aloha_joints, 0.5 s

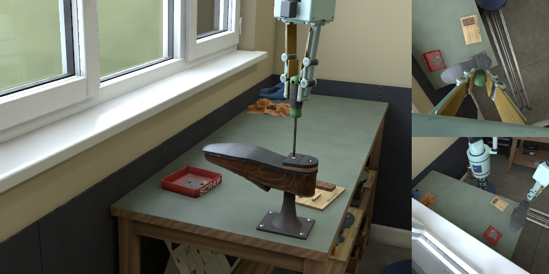R joints -44 38 88 0 53 0, 634 593 1145, 1 1 -100, -70 72 0, 31. Torso joints 213. Base. Camera 692 1876 1429, 12 -94 -31, -99 -13 2
[-0.776, 0.665, 1.536, -0.001, 0.931, 0.008, 0.18, 0.213, 0.000, 0.000, 0.000]

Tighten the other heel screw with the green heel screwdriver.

[-0.778, 0.664, 1.538, 0.007, 0.931, -0.808, 0.00, 0.213, 0.000, 0.000, 0.000]
